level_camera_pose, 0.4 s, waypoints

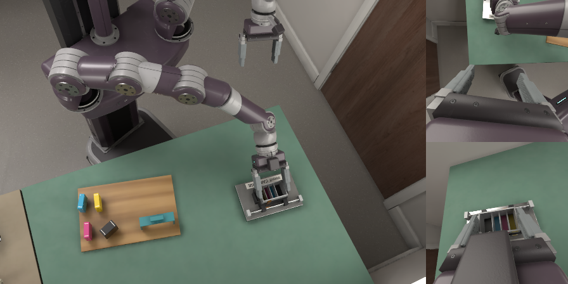R 309 1164 373, 24 57 -79, -96 0 -29, 85. L 233 954 717, 7 90 -43, -98 -1 -18, 94. Base. Camera 1234, 9 91 41, 100 -10 0
R577791343524557421404500471085 L558738429507590457402499482094 B500500500

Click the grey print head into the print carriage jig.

R577794343524557421404500471075 L558738430507590457402499482094
